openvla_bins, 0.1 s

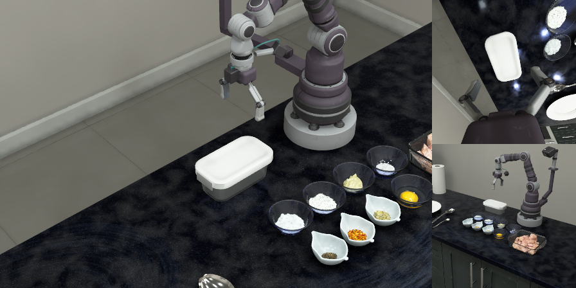R 53 -73 1476, 3 78 62, 65 46 -61, 92. Camera 1951, -2 -78 -62

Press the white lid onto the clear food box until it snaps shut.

done
